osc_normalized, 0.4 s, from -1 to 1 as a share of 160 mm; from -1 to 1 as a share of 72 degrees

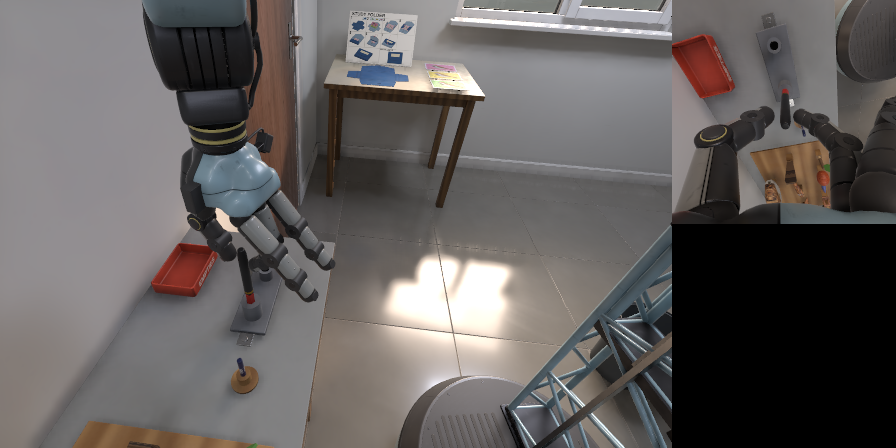R 649 -140 1002, 1 0 -100, -89 45 -1, 24, tips 0 -25 176, 30 122 160, 0 23 178, -30 124 157. Camera 551 212 1353, -8 -76 -64, -100 7 4

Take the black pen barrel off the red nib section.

[0.002, 0.000, -0.001, 0.000, 0.000, -0.008, 0.74, 0.000, 0.020, 0.000, 0.000, -0.006, 0.006, 0.000, -0.019, 0.000, 0.000, 0.000, 0.000]
